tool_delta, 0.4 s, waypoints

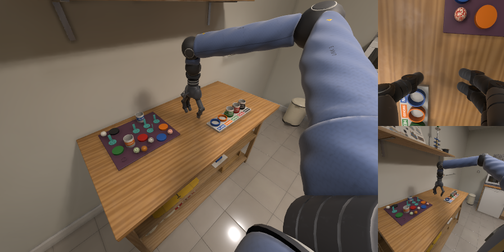R 24 503 729, 2 100 0, -66 1 75, 69, tips 0 -47 177, 15 45 178, -15 45 178. Base. Head -24 40. Camera 627, 0 64 76, 100 0 0

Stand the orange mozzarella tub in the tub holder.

R660551499500501500501i500500500m500500500 B500500500
